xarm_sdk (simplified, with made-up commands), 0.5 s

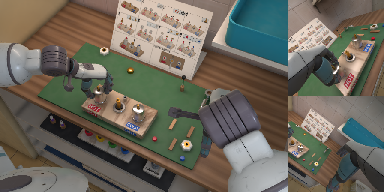R 627 -79 364, 0 0 -100, 90 44 0, 119, tips 21 -14 152, 30 130 154, 6 130 155. L 569 401 92, 1 -1 -100, -99 16 -1, 37, tips 21 -28 153, 34 -87 154, 9 -85 154. Base. Camera 237 -276 1043, 38 46 -80, 76 -65 -1
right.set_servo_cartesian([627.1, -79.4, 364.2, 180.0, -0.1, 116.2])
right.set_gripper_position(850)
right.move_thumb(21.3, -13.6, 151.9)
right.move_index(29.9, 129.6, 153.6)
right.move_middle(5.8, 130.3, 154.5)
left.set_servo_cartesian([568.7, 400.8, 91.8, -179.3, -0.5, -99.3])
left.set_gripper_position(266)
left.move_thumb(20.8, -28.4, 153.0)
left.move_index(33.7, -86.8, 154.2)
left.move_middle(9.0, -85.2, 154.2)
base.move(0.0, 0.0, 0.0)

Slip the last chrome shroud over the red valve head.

right.set_servo_cartesian([627.2, -79.4, 364.1, 180.0, -0.1, 116.2])
right.move_thumb(21.2, -13.5, 151.9)
left.set_servo_cartesian([568.1, 400.8, 96.7, -179.3, -0.5, -99.3])
left.set_gripper_position(297)
left.move_thumb(20.6, -26.0, 153.1)
left.move_index(33.9, -89.1, 154.0)
left.move_middle(9.0, -88.1, 154.6)
base.move(-0.1, -0.1, 0.0)
